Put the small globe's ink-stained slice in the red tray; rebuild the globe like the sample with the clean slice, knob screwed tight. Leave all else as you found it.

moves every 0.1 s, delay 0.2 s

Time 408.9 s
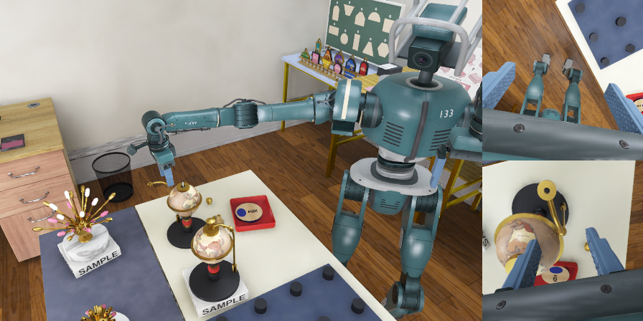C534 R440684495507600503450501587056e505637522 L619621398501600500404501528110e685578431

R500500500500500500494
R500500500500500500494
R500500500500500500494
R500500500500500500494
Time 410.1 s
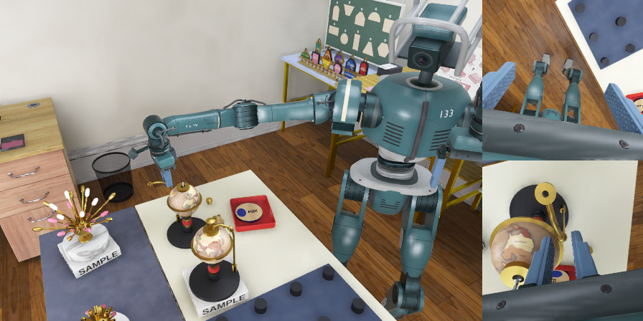C534 R440687495506600503450500587022e505639524 L618621398501600500404501528110e685578431

hold
hold
R500500500500500500494
hold
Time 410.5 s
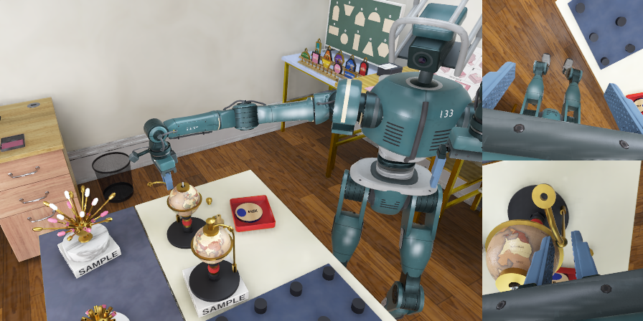C534 R440690495506600503450500586022e505639524 L618621398501600500404501528110e685578431

R500500500500500500494
R500500500500500500494
hold
R500500500500500500496
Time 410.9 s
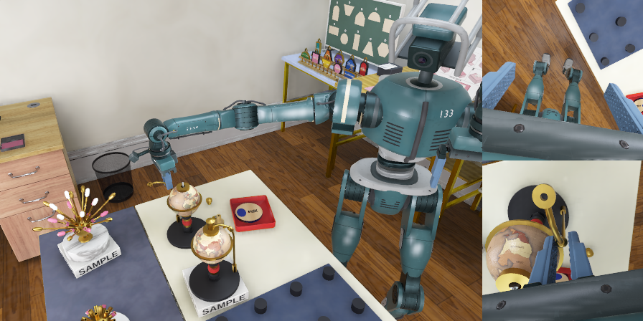C534 R440690495506600503450500586012e505639524 L619621398501600500404501528110e685578431

hold
R500500500500500500497
R500500500500500500497
R501500499500496500497
R501500499500492500497
R502499499499488500500
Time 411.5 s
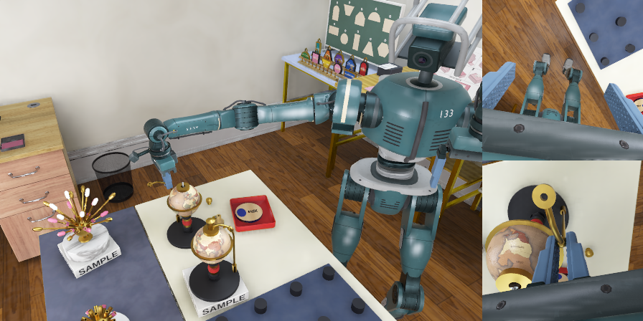C534 R440690495506600503450500586011e505639524 L619621398501600500404501528110e685578431

R502499499499484500500
R503498499499483500500
R503498500499483501500
R503498501499483501500
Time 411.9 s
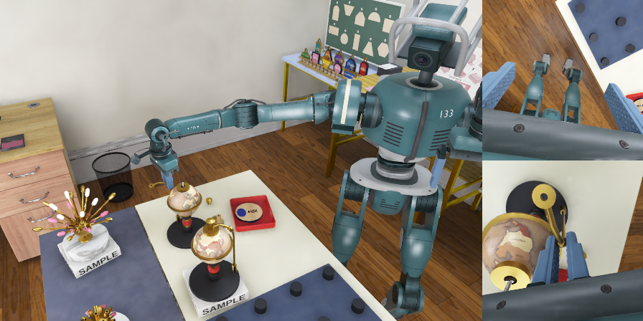C534 R441690494505600503435501576011e505639526 L618621398501600500404501528110e685578431

R503497501498483501500
R503497501498482501500
R503497502499482500500
R502496502499483500500
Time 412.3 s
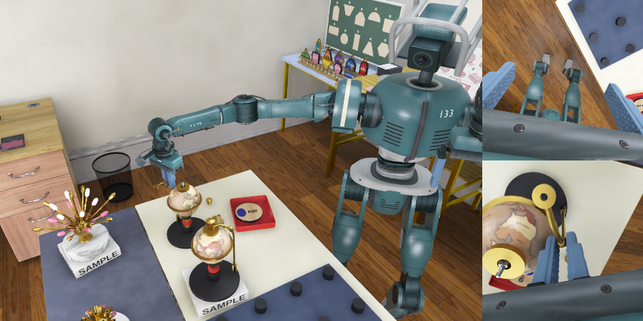C534 R442689494502600502417500556011e505636532 L618621398501600500404501528110e685578431

R502496502499483501500
R502497502499483500500
R502497502499483500500
R501497501499483500500
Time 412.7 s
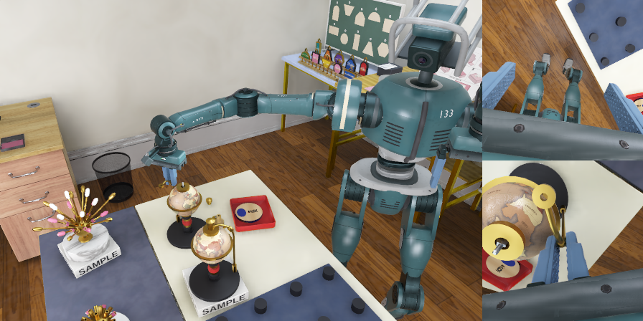C534 R443688495501600501405500532011e506631536 L618621398501600500404501528110e685578431

R501497501500483500500
R501498500500483500500
R501498500500483500500
R501498500500483500500
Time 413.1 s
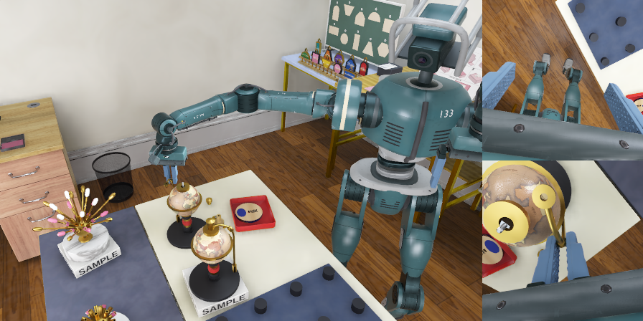C534 R444687496501600499400501509011e506629537 L619621398501600500404501528110e685578431

R501499500500483500500
R501500500500482500500
R501500500500483500500
R501500500500487500500
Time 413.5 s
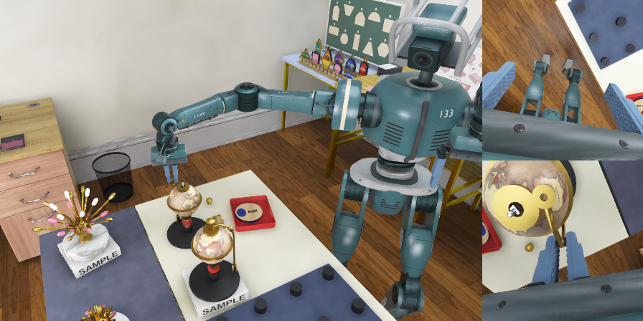C534 R444686496500600499402500480011e506628538 L618621398501600500404501528110e685578431

R501500500500490500500
hold
hold
R500500501500499500500
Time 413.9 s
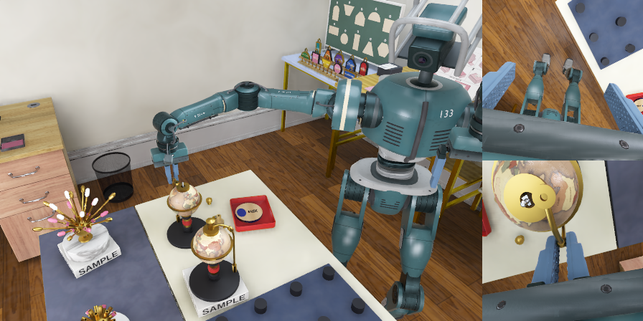C534 R444686496500600499409500459011e506627538 L618621398501600500404501528110e685578431

R500500501500496500500
R501500500500492500500
R501500500500488500500
R500500500500486500500
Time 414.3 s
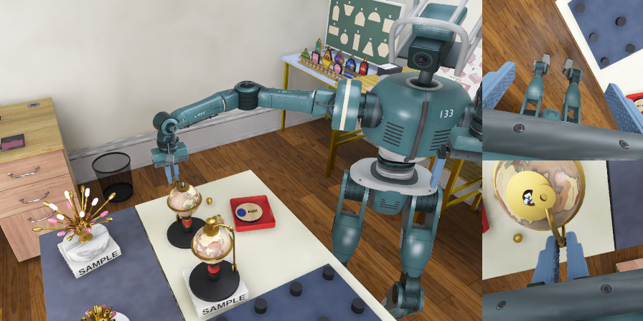C534 R445686496500600499410500457011e507627538 L618621398501600500404501528110e685578431

R500499500500487500500
R501500500500490500500
R501500500500495500500
R500500500500498500500
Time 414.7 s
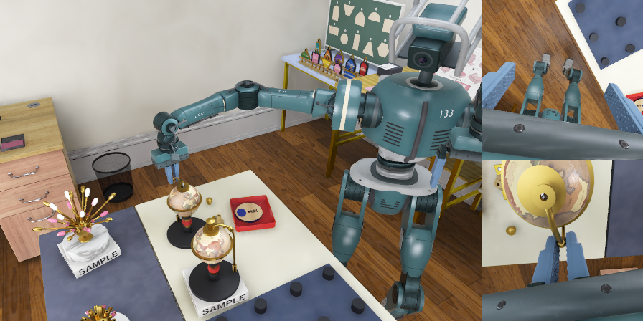C534 R445686496500600499421500439011e507627538 L618621398501600500404501528110e685578431

R500501500
R500502500
R500503500
R500505500
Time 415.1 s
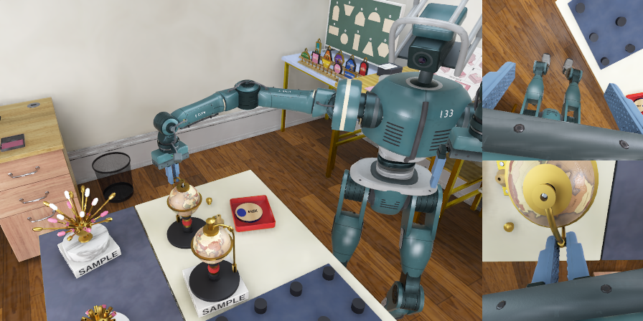C534 R445686496500600499424500435011e507626539 L618621398501600500404501528110e685578431

R500506500
R500505500
R500505500
R500505500
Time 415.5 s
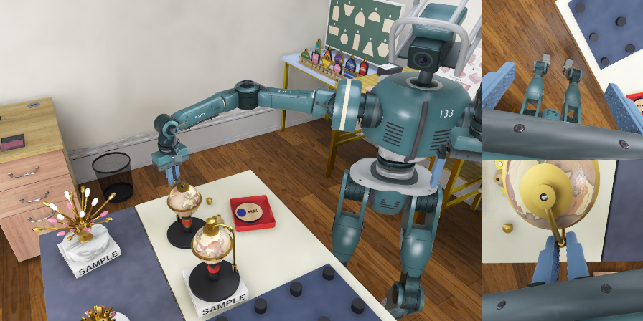C534 R445688496500600499424500435011e507627538 L618621398501600500404501528110e685578431

R500504500
R500503500
hold
hold
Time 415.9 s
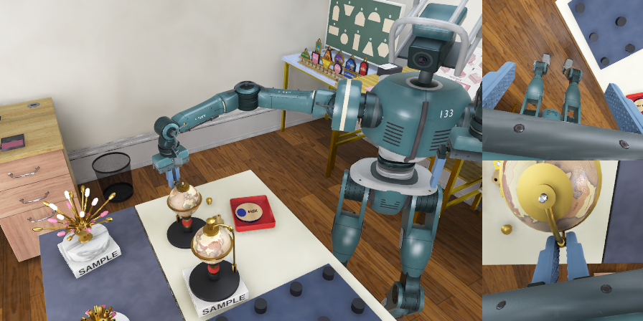C534 R445690496500600499424500435011e506627538 L618621398501600500404501528110e685578431

R500501500500500500511
R500499500
R500493500
R500486500
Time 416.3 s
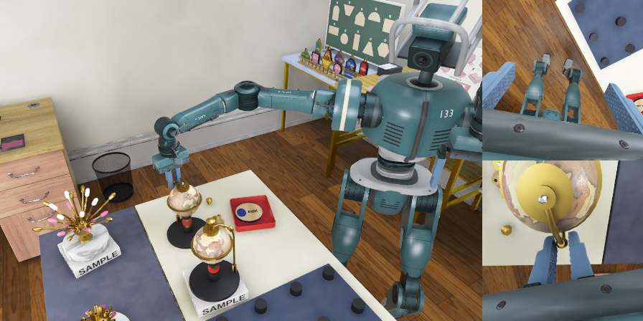C534 R445691496501600499424500435020e506627538 L618621398501600500404501528110e685578431

R500478500
R501472501500499500522
R505473506500494500500
R511482512500488500500
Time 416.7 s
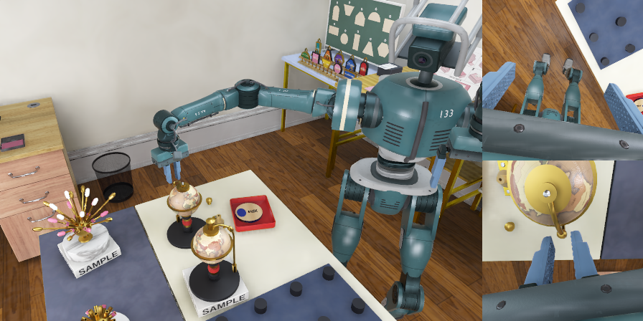C534 R445683496500600499424500435026e507626539 L618621398501600500404501528110e685578431

R517501520501482500500e513460519
R523521526500477500500
R526531531500474499500
R526532532500473499500
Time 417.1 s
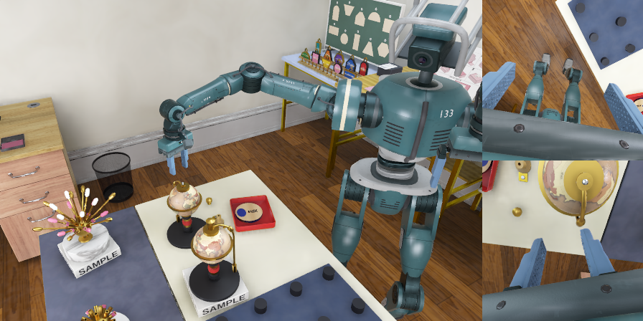C534 R451679502500600500439500420044e510614545 L619621398501600500404501528110e685578431

R525533530500474500500
R524534527500476500500
R520536523500480499500
R516537519501484499500
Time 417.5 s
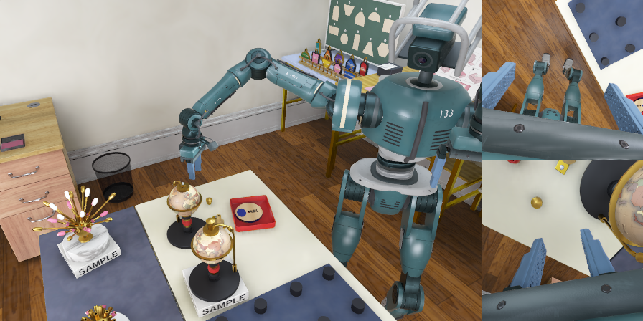C534 R462694516500600499475499403044e516605554 L619621398501600500404501528110e685578431

R512538515501487500500
R509537511500490500500
R506536507500494500500
R503534504500497500500
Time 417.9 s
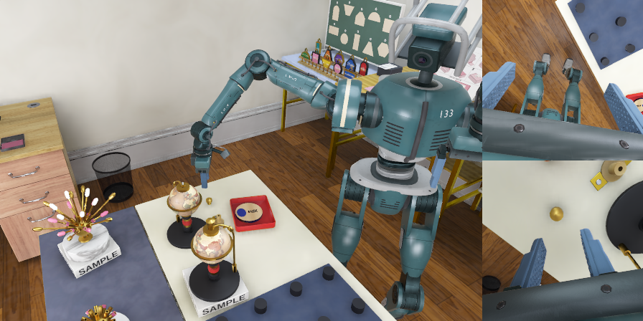C534 R469711523500600500498500400044e517607556 L618621398501600500404501528110e685578431

R501526502500498500500
R500517501
R500508501
hold
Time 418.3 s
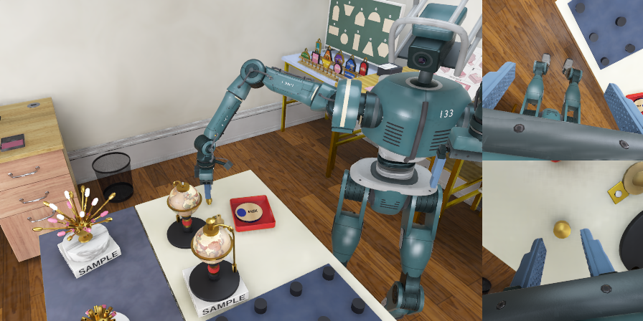C534 R470724525501600499504499400044e513613553 L618621398501600500404501528110e685578431

R500500500
hold
R500500499500500500494
R500503500500496500500
R500506500500491500500
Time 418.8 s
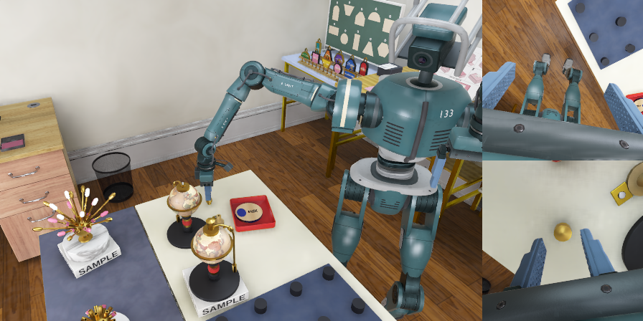C534 R470725525500600499503499400044e513614552 L619621398501600500404501528110e685578431

R499511500500488500500
R500516500500488500500
R501516499500493500500
R500512500
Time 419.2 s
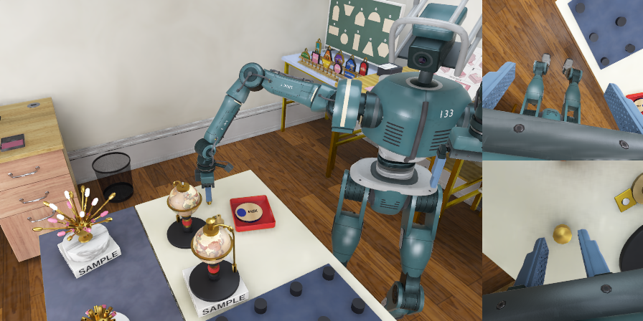C534 R470728525500600499515499401038e512616551 L619621398501600500404501528110e685578431

R500506501
hold
R500500500
R500500500500500500494
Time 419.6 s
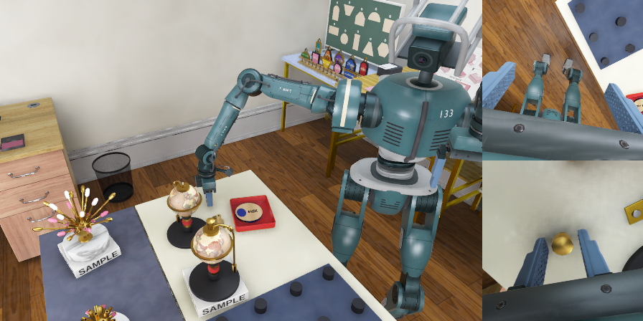C534 R470733525501600499521499402038e511620549 L618621398501600500404501528110e685578431

hold
hold
R500500499500500500494
hold
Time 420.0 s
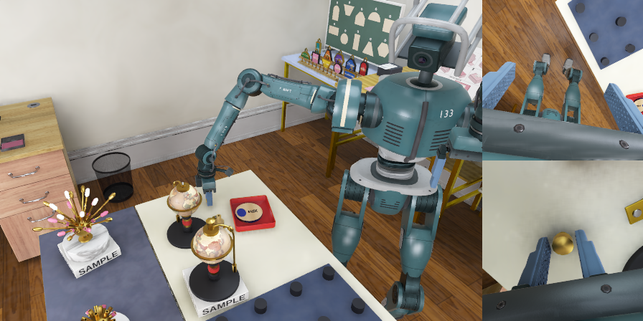C534 R470733525501600499521499402032e511620549 L618621398501600500404501528110e685578431

R500500500500500500494
hold
hold
hold
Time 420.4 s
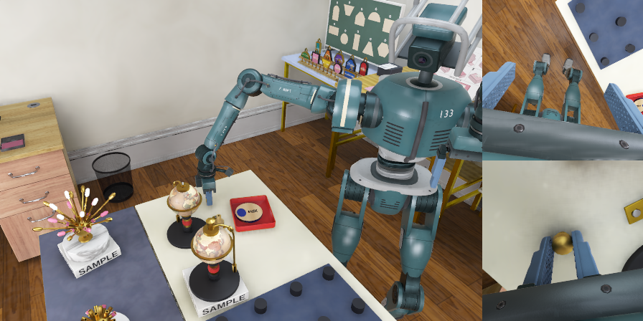C534 R470733525500600499521499402023e511620549 L619621398501600500404501528110e685578431

R500494500500500500494
R500486500
R500474500
R500463500
R500457500
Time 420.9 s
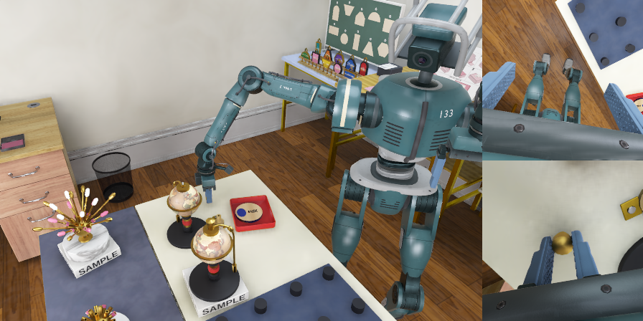C534 R470729525500600499521499402023e511618550 L618621398501600500404501528110e685578431

R501455499e514478515
R500455499e515480515
R500455500e515481513
R499455497500499500500
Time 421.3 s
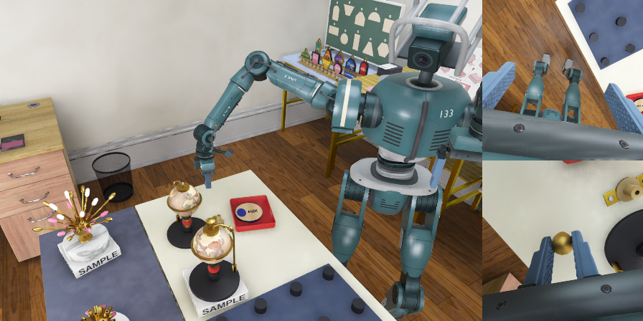C534 R470710525500600499521499402023e517608556 L618621398501600500404501528110e685578431

R498455493500498500500
R495457486500496499500
R491459478500494499500
R487466468500492500500
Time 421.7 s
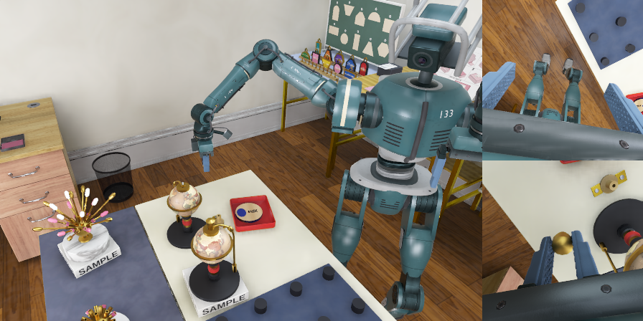C534 R469690523500600500523499403023e523600561 L619621398501600500404501528110e685578431

R484473460500489500500
R482480454500487500500
R481486451500487500500
R482489453500488500500
